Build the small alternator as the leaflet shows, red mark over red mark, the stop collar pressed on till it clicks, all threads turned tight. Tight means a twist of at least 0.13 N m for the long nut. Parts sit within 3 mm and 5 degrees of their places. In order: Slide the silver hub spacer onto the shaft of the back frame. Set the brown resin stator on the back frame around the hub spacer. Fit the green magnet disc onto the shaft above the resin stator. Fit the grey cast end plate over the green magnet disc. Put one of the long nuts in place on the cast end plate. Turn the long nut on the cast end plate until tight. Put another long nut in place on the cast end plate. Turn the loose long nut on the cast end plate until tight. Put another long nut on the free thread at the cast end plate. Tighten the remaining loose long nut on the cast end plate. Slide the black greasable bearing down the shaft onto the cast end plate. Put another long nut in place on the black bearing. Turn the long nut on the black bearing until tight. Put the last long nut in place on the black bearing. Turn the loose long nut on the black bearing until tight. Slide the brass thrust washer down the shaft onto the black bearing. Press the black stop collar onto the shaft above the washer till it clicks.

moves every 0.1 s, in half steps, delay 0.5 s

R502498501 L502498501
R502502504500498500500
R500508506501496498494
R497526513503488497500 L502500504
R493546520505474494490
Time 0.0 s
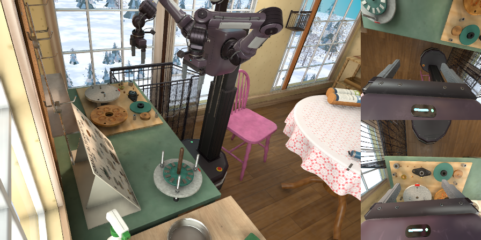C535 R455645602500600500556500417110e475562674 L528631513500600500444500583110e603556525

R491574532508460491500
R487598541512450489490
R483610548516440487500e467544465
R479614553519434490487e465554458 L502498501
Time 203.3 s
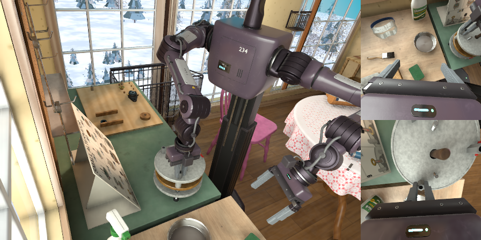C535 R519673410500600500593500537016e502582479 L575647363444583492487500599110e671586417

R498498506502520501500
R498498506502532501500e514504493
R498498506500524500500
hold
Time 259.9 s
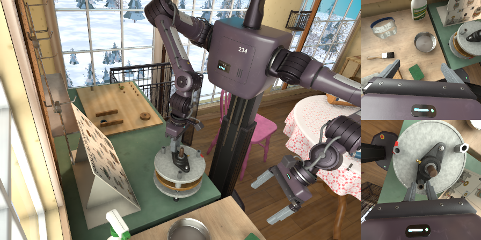C535 R514669441500600500461500408026e489552496 L575647364444583492487500599110e671586417

hold
hold
hold
hold
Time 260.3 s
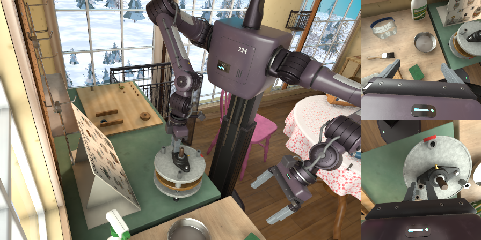C535 R514669441500600500532500405026e491551495 L575647364444583492487500599110e671586417

R499498502498548499500
R499498502498596499500
R499498502500614500500
R499498502498614499500
R499498502498614499500
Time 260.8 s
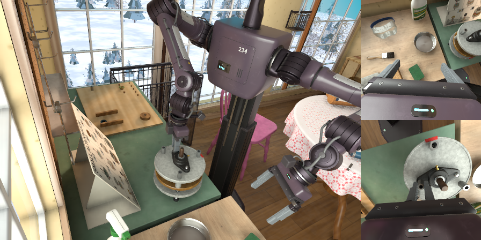C535 R514669441500600500533500406016e491551495 L575647364444583492487500599110e671586417

R499498502500616500500
R497498500499616502500
R497498500499614502500
R497498500499614502500
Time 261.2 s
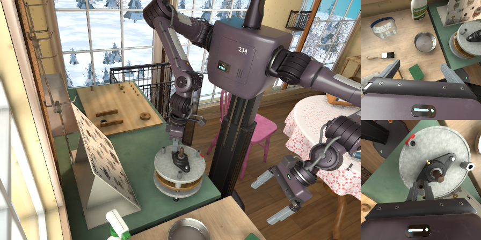C535 R514669441500600500476500403016e487556496 L575647364444583492487500599110e671586417

R497498500499614502500e490528502
R496498502499614502500
R496498502499616502500
R496498502499616502500e498510499
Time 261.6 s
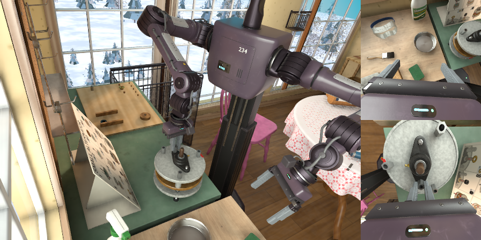C535 R514670441500600500410500456016e481563498 L575647364444583492487500599110e671586417

R496498502499616502500e504500495
R496498502499614502500e503498497
R496498502500614500500e504502495
R496498502500614500500e503500497
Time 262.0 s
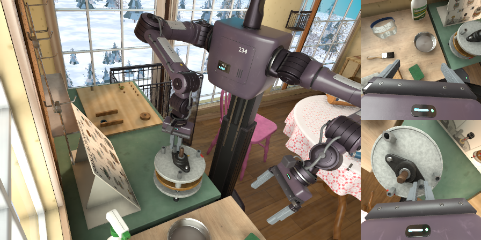C535 R514670441500600500408500540016e478570499 L575647364444583492487500599110e671586417

R497498503500612500500e503500497
R497498503502598501500e504494495
R497498503502578501500e505498494
R497498503500556500500
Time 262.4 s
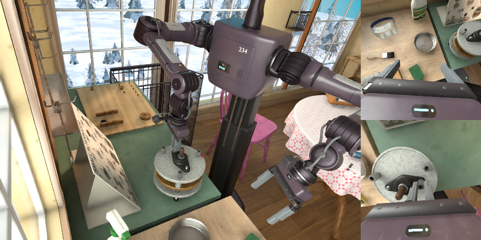C535 R514670441500600500472500596016e477572500 L575647364444583492487500599110e671586417

R497498503500540500500
R497498503500524500500
hold
hold
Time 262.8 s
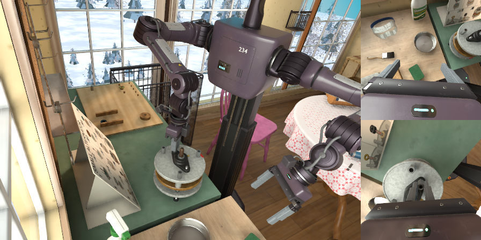C535 R514670441501600500551500586016e477572500 L575647364444583492487500599110e671586417

R497498503500502500513
hold
hold
hold
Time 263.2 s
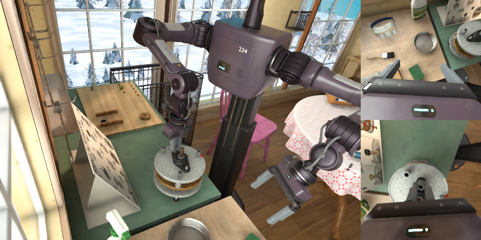C535 R514670441501600500574499567017e477573500 L575647364444583492487500599110e671586417

hold
hold
hold
hold
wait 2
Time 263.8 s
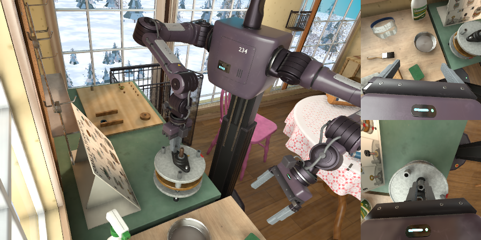C535 R514670441501600500575500566025e477573500 L575647364444583492487500599110e671586417

R503500503
hold
hold
hold
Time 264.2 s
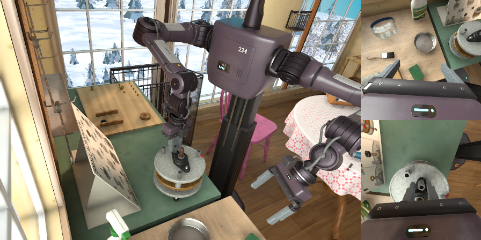C535 R514670441501600500575499566030e477573500 L575647364444583492487500599110e671586417

R499494504
R499488504
R496478507e504474501
R490470512500498500500e506456505
R477468525499494502500e491464524
R460474542500490500500e478476542
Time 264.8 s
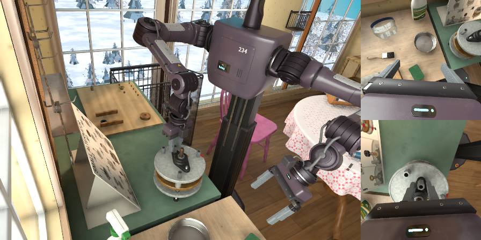C535 R514670441501600500575499566030e477574500 L575647364444583492487500599110e671586417

R439492561500484500500
R423510576500480500500
R418522588500480500500
R417526592500478500500
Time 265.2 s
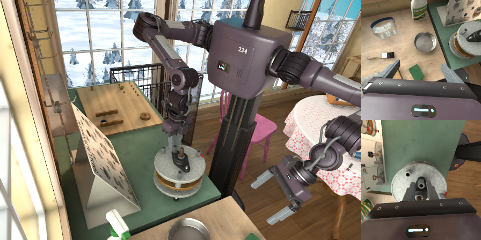C535 R513666442501600500575499566030e477568501 L575647364444583492487500599110e671586417

R419528596500476500500
R419528596500478500500
R419530596502478501500
R420530598502476501500
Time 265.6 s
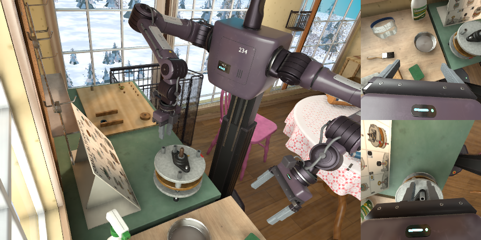C535 R501664454500600500567500574030e469565515 L575647364444583492487500599110e671586417

R419528596500476500500e499534607
R419528596499478502500e508550606
R419530599500478503500e515544597
R419530599502476501500e522532586
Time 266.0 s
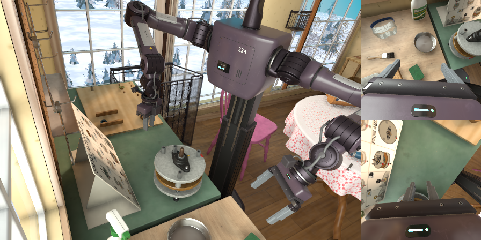C535 R482670474501600500553500585030e462568538 L575647364444583492487500599110e671586417

R422526599500476500500e525530573
R426522600500476500500
R430516605499476502500
R434510609499476502500
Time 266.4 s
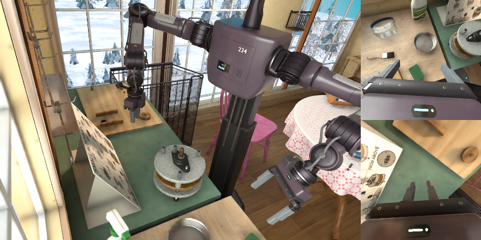C535 R464677495500600500538500593030e462575562 L575647364444583492487500599110e671586417

R437504612502476501500
R442502613502476501500
R443500614500476500500
R443498614500476500500
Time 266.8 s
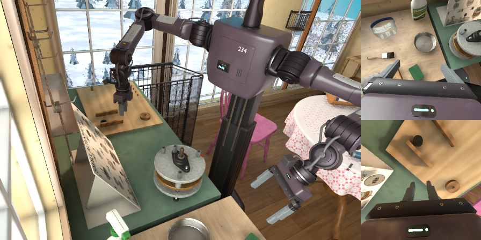C535 R447683517501600500521500598030e468582581 L575647364444583492487500599110e671585417

R443498614500476503500
R445498616500476503500
R445498616500476500500
R444498613500476500500
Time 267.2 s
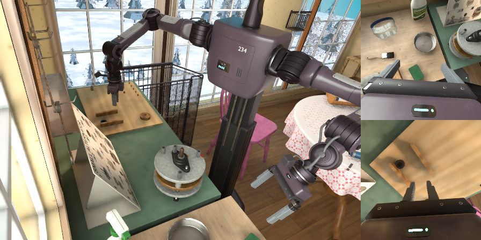C535 R433684541500600500503500600030e476584593 L575647364444583492487500599110e671586417

R444500613502476501500
R448498615502476501500
R454498610500478500500
R459500604502482501500
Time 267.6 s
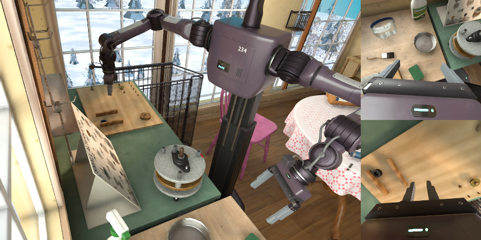C535 R420684567500600499485501599030e480585598 L575647364444583492487500599110e671585417

R466498587502484501500
R476496566500486503500
R488496539500492503500
R496496523502498501500
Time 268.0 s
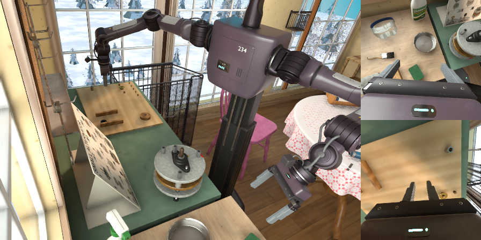C535 R408684592501600499467501595030e476585592 L575647364444583492487501599110e671585417

hold
hold
hold
hold
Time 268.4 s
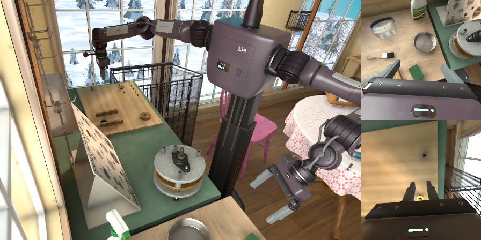C535 R400685611501600499455501589030e468593578 L574647364444583492487501599110e671585417

hold
hold
R506496500
R505496497500498500500
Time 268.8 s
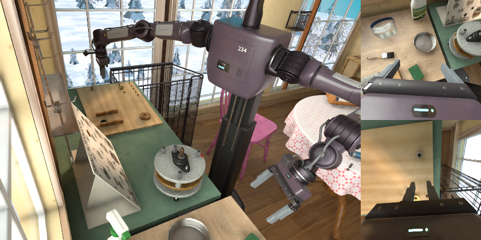C535 R399684614500600499454501589030e468596577 L575647364444583492487501599110e671585417

hold
hold
hold
B498497503
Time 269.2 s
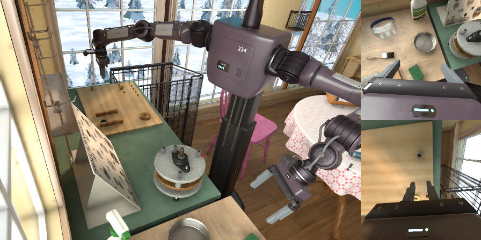C535 R399684613500600500455500589030e468596577 L575647364444583492487501599110e671585417

B493487515
B487474529
B484466538
B484467535
B489478523
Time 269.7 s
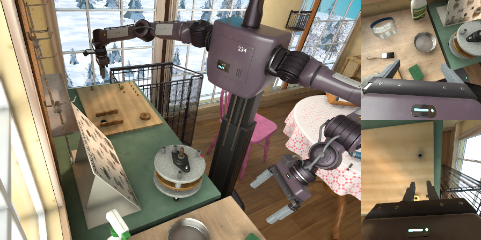C535 R399684613500600500454500589030e468595577 L575647364444583492487501599110e671585417

hold
hold
hold
hold
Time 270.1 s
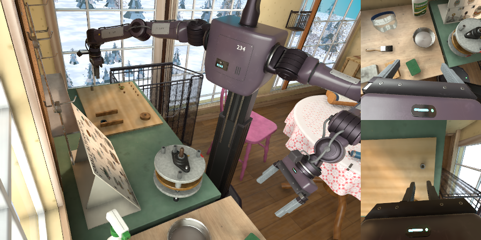C535 R389683607500600500447500585030e460595578 L583647372445583488480500598110e675586434

hold
hold
hold
hold
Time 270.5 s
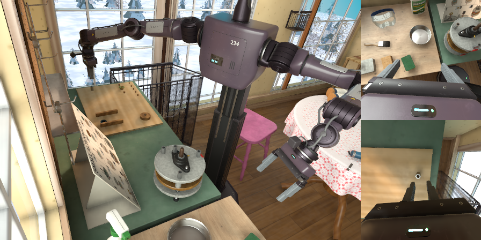C535 R382685607501600499444501583030e455595578 L586646380446583486476501597110e676585443

hold
hold
R506502500500496500500
R503512503500488500500
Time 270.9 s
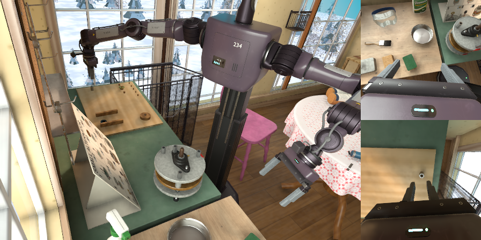C535 R384684606500600500444500583030e455595578 L587647379445583486476500597110e676586443

R502530501500474500500 L502496504
R500544500500460500500
R498544499500460503500
R500538497500466503500
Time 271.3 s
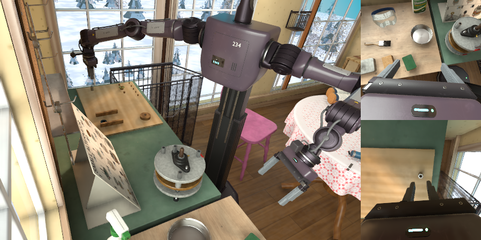C535 R383684606500600500444500583030e455595578 L586647379446583486476500597110e676585443

R501528498500478503500
R503522500500490500500
R502524501500498500500
R502526501
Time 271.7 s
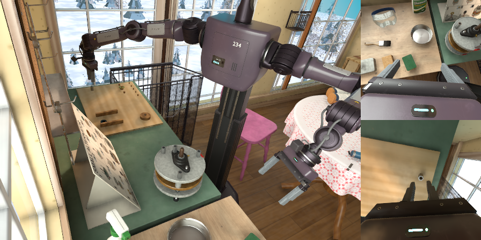C535 R383691606501600500429501571030e456598578 L586646379445583486476501597110e676585443

R503518500
R503508500
hold
R504498501
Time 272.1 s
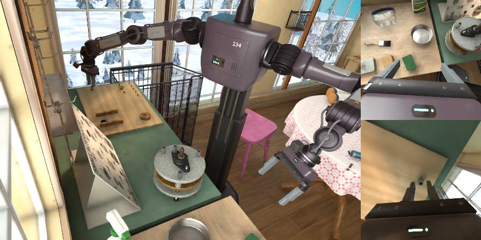C535 R383698605500600500418500557030e457603577 L586647379446583486476500597110e676585443

hold
hold
hold
hold
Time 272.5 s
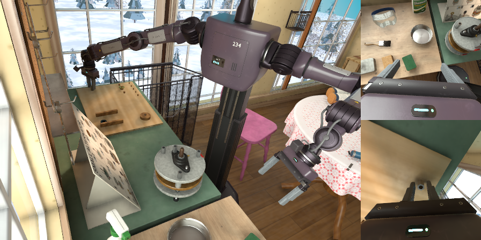C535 R383702605500600500418500557030e459609577 L586647379446583486476501597110e676585443

R503498500500500500470
hold
hold
hold
hold
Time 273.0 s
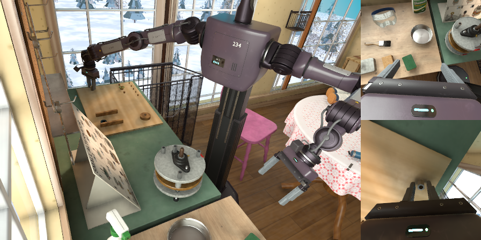C535 R383703605500600500418500557030e459609577 L586647379446583486476501597110e676585443

hold
hold
hold
hold
